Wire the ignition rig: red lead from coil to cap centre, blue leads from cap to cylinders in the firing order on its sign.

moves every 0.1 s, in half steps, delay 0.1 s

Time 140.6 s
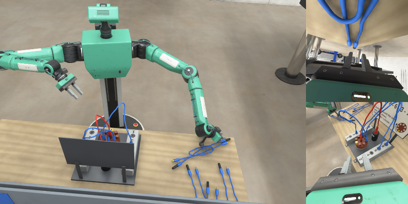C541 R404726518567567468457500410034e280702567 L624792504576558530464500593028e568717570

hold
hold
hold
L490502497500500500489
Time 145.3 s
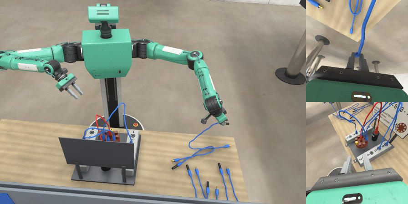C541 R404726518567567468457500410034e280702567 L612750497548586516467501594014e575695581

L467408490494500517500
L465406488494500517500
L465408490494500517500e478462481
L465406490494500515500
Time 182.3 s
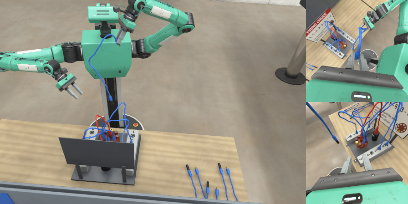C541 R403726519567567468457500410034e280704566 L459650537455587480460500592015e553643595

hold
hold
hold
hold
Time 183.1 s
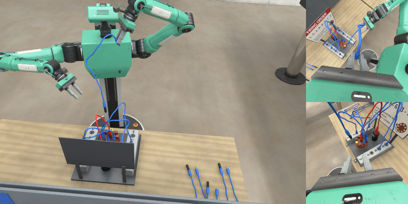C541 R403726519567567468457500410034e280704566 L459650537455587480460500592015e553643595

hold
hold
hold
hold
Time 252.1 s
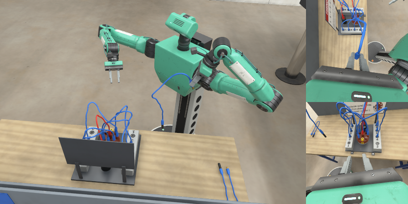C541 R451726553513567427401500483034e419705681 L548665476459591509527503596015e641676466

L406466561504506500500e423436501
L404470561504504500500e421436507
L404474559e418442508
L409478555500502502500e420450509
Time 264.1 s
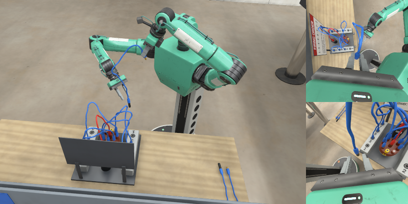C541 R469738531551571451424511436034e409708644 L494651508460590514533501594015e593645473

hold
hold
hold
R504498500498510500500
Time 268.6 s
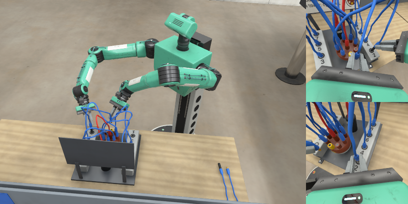C541 R416770503531570436410500456015e410723630 L446763505455565439420501560015e526668492

L480506463500496502500e495520493
L490498481
hold
hold
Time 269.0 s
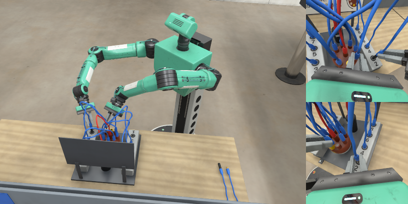C541 R416770502531570436410500456015e410723630 L441766497457564436417500556015e525672491

hold
hold
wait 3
R504498498
hold
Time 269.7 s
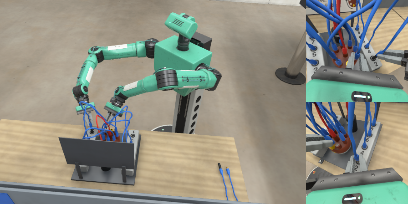C541 R416770503531570436410500456015e410723630 L441765497457564436418500557015e525672491

hold
hold
L502508496498500500500e497518492
L503516492e498530484
R504498500 L503514490498500502500e500530482
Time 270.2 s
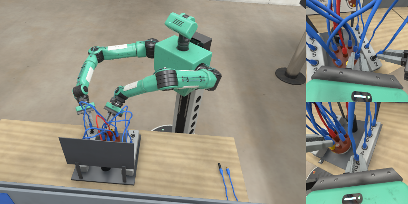C541 R416770502531570436410500456015e410723629 L441766497457563436418501557015e525673490

L503508492e502528482
L502508496
L504510500
L504506502
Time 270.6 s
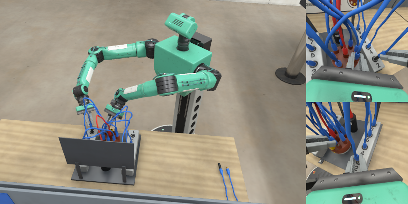C541 R417770502531570436410500456015e410723630 L441769495456562435418501557015e525678487

hold
hold
hold
L504510502
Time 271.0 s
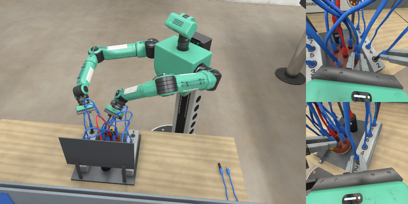C541 R417770502531570436410500456015e410723630 L441769495456562435418501557015e524678487

L504518502
L504526502
L506528503
L506538503
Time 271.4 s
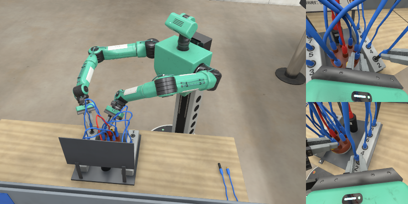C541 R417770502531570436410500456015e410723630 L441771495455561434417501556015e524680488

L506544503e496542485
L506540501e500544480
L504538498e502542480
hold
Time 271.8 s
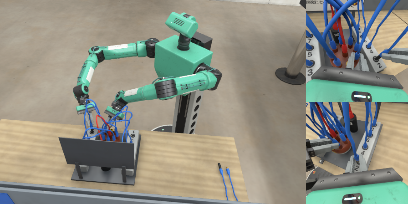C541 R417769503531570436410500456015e410723629 L440772495455559433417500556015e523683486

L502536496
L504524498
L506510501
R500498498 L506504501
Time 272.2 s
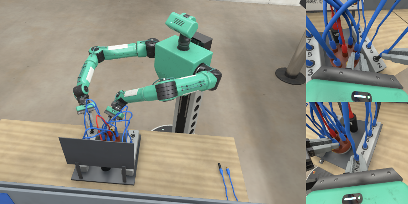C541 R417770503531570436410500456015e410723629 L440772495455560434418500557015e524685485

L506500503
L506498503
L506498503502500498500
hold
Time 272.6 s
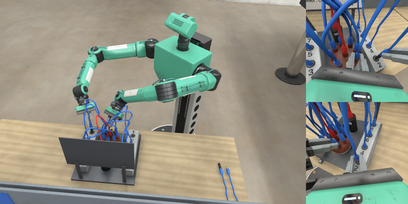C541 R416770502531570436410500456015e410723630 L440772495456562435418501557015e525684484

hold
R504502502500500502500
R503508504
R504510500
R504508497
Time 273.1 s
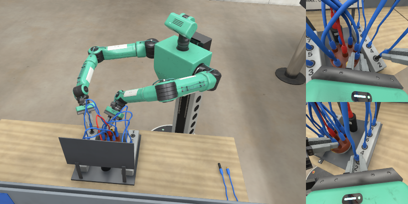C541 R416771503531570436410499456015e410723630 L440772495456562435418501557015e525684484

R504506497
R504508500
R504506502
hold
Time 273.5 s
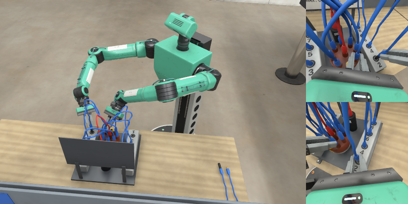C541 R416773502530570436410499456015e410725630 L440772495456562435418501557015e525684484

hold
hold
R504504500
R504512500
R504522500
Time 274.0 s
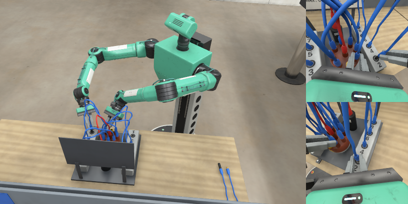C541 R416774502530570436410499456015e410725630 L440772495456562435418501557015e525684484

R504528500
R504532502
R504538502
R504540502
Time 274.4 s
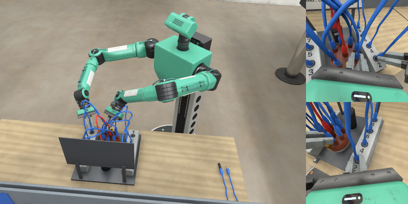C541 R416778502531569435410499456015e410728629 L440772495456562435418501557015e525684484

R504546502
R506550503
R506548503
R506538501
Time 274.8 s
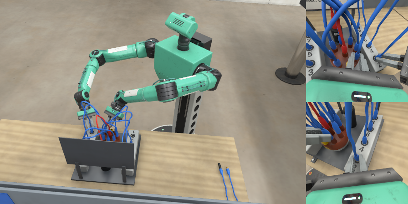C541 R416781502531568434410498456015e411730629 L440772495455562435418500557015e525684484

R506534499
R508534497
R508532497
R508518499e500494486
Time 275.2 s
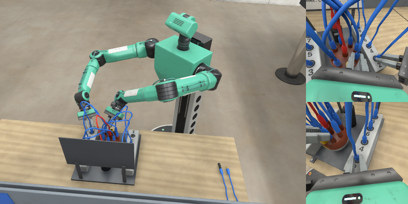C541 R416782502531568434410498456015e411731629 L440772495455562435418500557015e525685484

R506502503
R506496503
R506492503
hold
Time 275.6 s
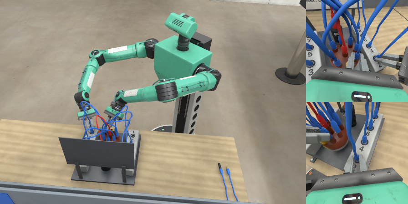C541 R416782502531569435410499456015e411729629 L440772495456562435418501557015e525684484

hold
hold
R506490501500500500510 L506498503500500500510
R506490503500500500507 L506498503500500500507
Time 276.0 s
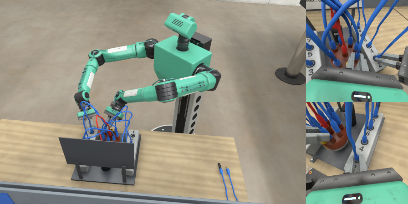C541 R416782502530570435410499456015e410729629 L440772495456562435418501557019e525684484

hold
hold
R500494504 L505494505502500498500
R496482516 L514484516
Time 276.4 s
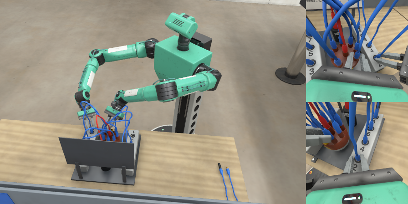C541 R417781503531570435410499456022e410729629 L441772496456562435418501557022e525684484

R496458532500502500500 L531476540507496495506e503480504
R502434549500504500500 L550474568517492490500e503476506
R511416562500508500512 L574478569528488483500e520480488
R522408565500510500500 L602488542539484476500e550490456
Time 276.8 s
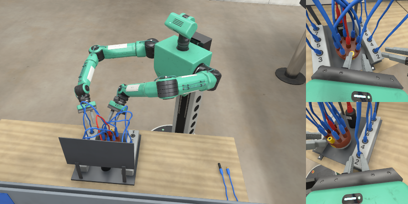C541 R416771510529570434409499458022e409724636 L448767506462570440416501554028e526680485

R533406562498510500500 L618498504543482475500e579498429
R537402559498512498500 L624500471543482479500e601504417
R537400561498512498500 L622498454538484482500e617508415
R537398565500512498500 L623496452538486482500e626512423
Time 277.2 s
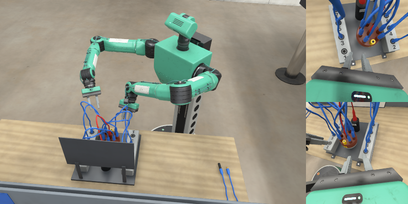C541 R422751524524569431406499466034e410714652 L472767505481590460410501543028e541678472

R536400567500510498500 L620496454538486484500e635518430
R536402567498510500500 L620494454538484484500e640524438
R544410566498512500500 L621496452540484485500e647530449
R557424565498512498500 L621494452540484487500
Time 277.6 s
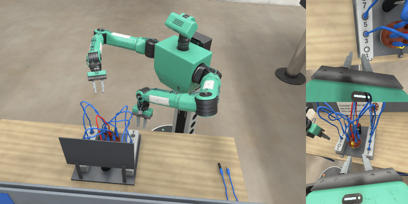C541 R430731538518568429403499474034e413707667 L496765496495599484406501534028e569681457

R571452559498510498500 L620494454540484489500
R583482550498508500500 L620492454540484489500
R580502540500506500500 L618496456537486490500e641540501
R563508528 L612500457535488492500e630536512
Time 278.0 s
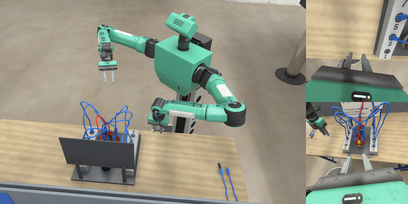C541 R445724550513567427402499482034e418704678 L521764486503599512403500523028e602689451

R540508517 L606508458533488492500
R517506508500500500500 L600516460529488493500
R506502503 L595524461527490495500
L591530465523492497500
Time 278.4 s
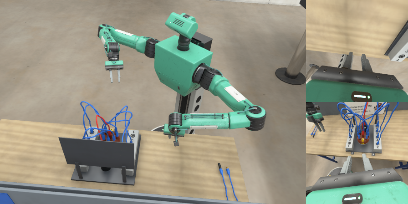C541 R452725553512567427401500483034e419704680 L544767476505593537401500514028e633700456

L589532464521492496500
R500498502 L587532466521492496500
L587530464520492498500
L587530464520492498500
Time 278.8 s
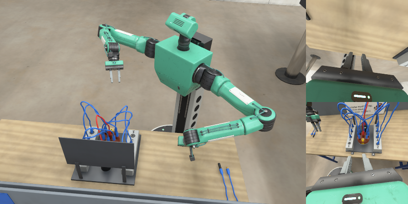C541 R452725553513567427402500483034e419704680 L560773469504587550400500509028e645706461

L585530466520492498500
L585530466520494498500
L585530464520494498500
L585530466520492498500
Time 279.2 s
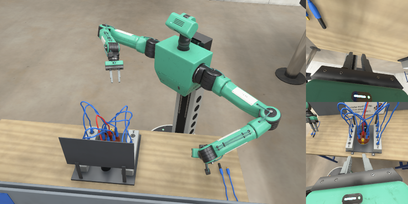C541 R452725553513567427402500483034e419704680 L578780461502578563400500503028e656710467

L585528466520492500500
L585528466520492500500
L583528466520492500500
L583530464520492500500
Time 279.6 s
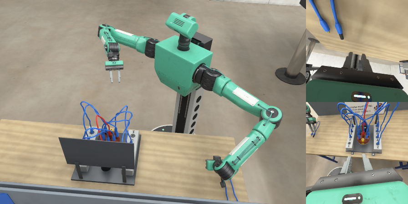C541 R452725553513567427402500483034e419704680 L596787453498567574400500497028e660712471

L572526468518494502500
L557518477514496502500
L536510486508498499500
hold
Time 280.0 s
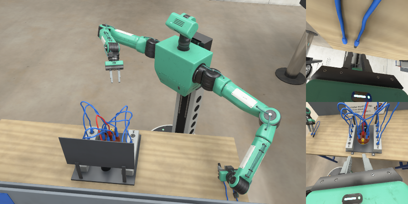C541 R452725552513567427402500483034e418704680 L610792447494557582400499492028e659714470

L502498502500500500500
hold
L502498502
hold
hold
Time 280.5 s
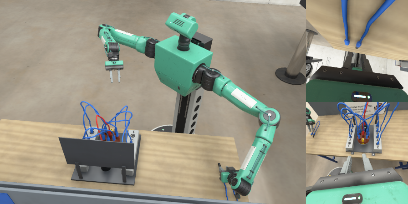C541 R452725553513567427402500483034e418704680 L611792446493557582400500492028e658714469

hold
hold
R497500506 L496498503
hold
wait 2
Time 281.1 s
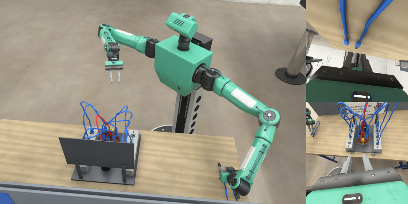C541 R452725553513567427402500483034e419704681 L610792446494557582400500492028e658714469

L497510506492502499500
L495524507486504498500
L497532508486504498500
L499536508490504499500
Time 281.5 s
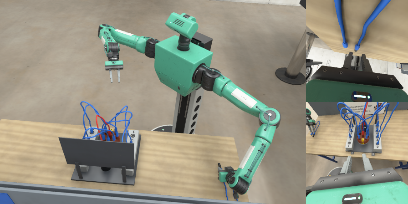C541 R452725553513567427402500483034e419704681 L610796447495562579400500494028e658714470

L501530508
L501520506
L502508504
hold
